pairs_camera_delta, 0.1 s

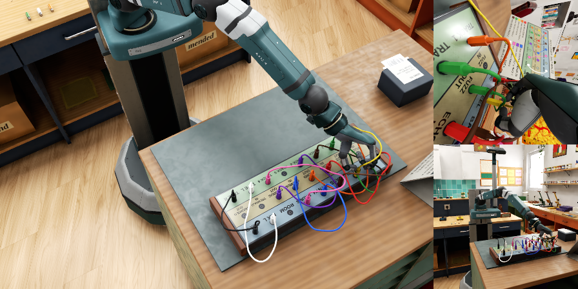R 383 72 1202, 12 98 18, 99 -12 -1, 7, tips 18 31 106, 18 63 108, 7 44 74. Base. Camera 1147, -7 -58 -81

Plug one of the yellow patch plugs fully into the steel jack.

position x=+0 y=+0 z=+0 rotation rx=+0.0 ry=+0.0 rz=+0.0 grip=-1 thumb thumb_x=+0 thumb_y=+2 thumb_z=+0 index index_x=+0 index_y=-2 index_z=-1 middle middle_x=-1 middle_y=+0 middle_z=+0 | base forward=+0 left=+0 turn_left=+0.0
